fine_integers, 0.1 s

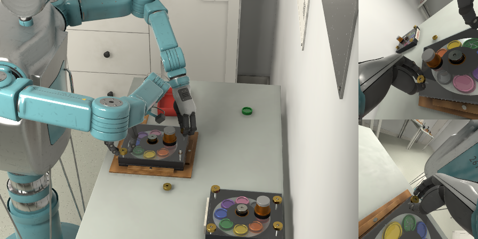R 350 -72 61, 0 0 -100, -95 -30 0, 24, tips 16 27 124, 23 66 125, 6 67 125. L 521 53 58, 0 1 -100, -55 83 1, 16, tips 13 -32 123, 23 -64 124, 7 -63 124. Base. Camera 690 -1465 1150, -10 82 -57, 99 12 -1
34976,-7241,6137,-25344,18547,36,2424,1582,2725,12445,2338,6628,12453,595,6670,12492,52101,5305,5816,-9062,30014,167,1636,1326,-3180,12337,2331,-6352,12448,662,-6281,12415,0,0,0

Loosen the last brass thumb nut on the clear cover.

34930,-7283,6158,-21755,22643,28,2461,1593,2664,12442,2340,6593,12458,594,6733,12492,52113,5186,5902,-14250,27962,132,152,1715,-4471,11942,2249,-5788,12289,651,-5853,12274,-9,-2,-1
